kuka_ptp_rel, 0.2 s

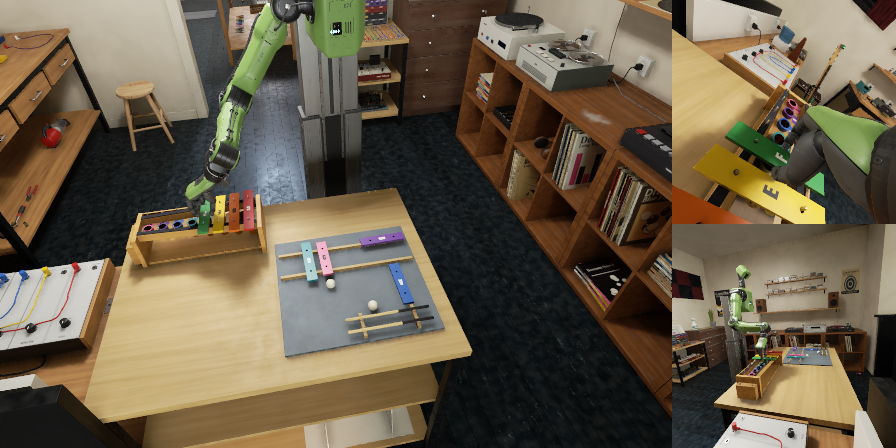R joints 9 38 76 -87 89, 419 -547 138, -1 -1 -100, -10 -99 1, 15, tips 15 26 124, 15 68 126, 6 45 63, -10 43 56. Torso joints 883. Base. Camera 1487 -360 981, -72 16 -68, 25 97 -3

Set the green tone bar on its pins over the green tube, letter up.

GRIP(15.6)
SET_thumb({thumb_x -1.3, thumb_y -10.2, thumb_z 2.1})
SET_index({index_x -0.7, index_y 10.8, index_z 2.1})
